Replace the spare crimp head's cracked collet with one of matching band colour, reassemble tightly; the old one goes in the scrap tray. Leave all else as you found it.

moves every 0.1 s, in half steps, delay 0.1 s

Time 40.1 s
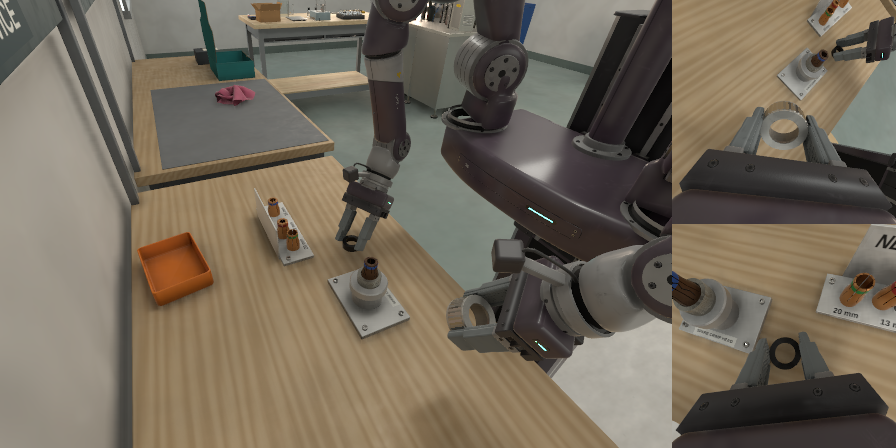C538 R511627391464581453421500562041e527510418 L545593319459580544551479584054e591485314

R504528502
R504512502
R502502501
hold
hold
R503500499500500500515
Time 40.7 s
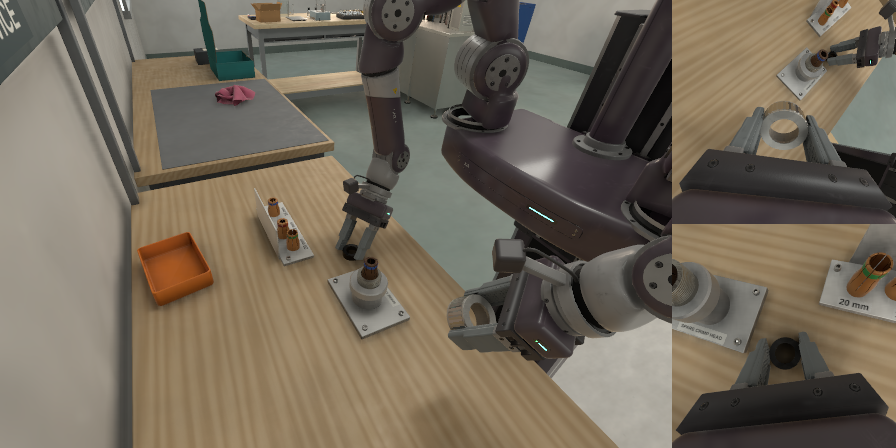C538 R511632391464581454421500562041e525517418 L545593319459580545551479584054e591485314

hold
hold
hold
R502486501
R499462502
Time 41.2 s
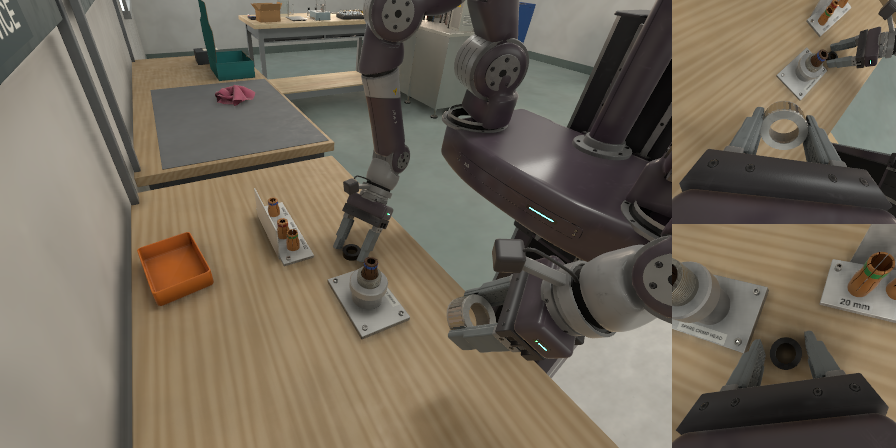C538 R511632391464581454421500562056e525517418 L545593319459580545551479584054e591485314

R498434499
R501410498
R505404485500496500500
R510410465497488501500
R514432442495480502495
